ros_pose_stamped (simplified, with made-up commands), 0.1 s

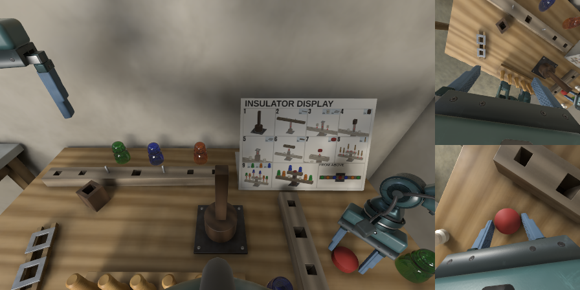R 294 -319 26, -24 24 -94, 73 68 -1, 59. L 368 302 380, -1 0 -100, 27 -96 0, 110. Base. Head 0 40. Camera 114 0 532, 77 0 -64, 0 -100 0
right_pose: {position: {x: 0.2942, y: -0.3187, z: 0.0256}, orientation: {x: -0.394, y: -0.903, z: -0.063, w: 0.162}}
right_gripper: {position: 0.0588}
left_pose: {position: {x: 0.3675, y: 0.3017, z: 0.3798}, orientation: {x: 0.990, y: 0.139, z: -0.004, w: 0.002}}
left_gripper: {position: 0.1100}
base: {forward: 0.0000, left: 0.0000, turn_left: 0.000}
head: {pan: 0.000, tilt: 0.700}

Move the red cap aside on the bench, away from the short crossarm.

right_pose: {position: {x: 0.2938, y: -0.3185, z: 0.0257}, orientation: {x: -0.393, y: -0.903, z: -0.064, w: 0.162}}
right_gripper: {position: 0.0656}
left_pose: {position: {x: 0.3678, y: 0.3016, z: 0.3798}, orientation: {x: 0.990, y: 0.139, z: -0.004, w: 0.002}}
base: {forward: 0.0001, left: 0.0001, turn_left: 0.000}
head: {pan: 0.003, tilt: 0.702}
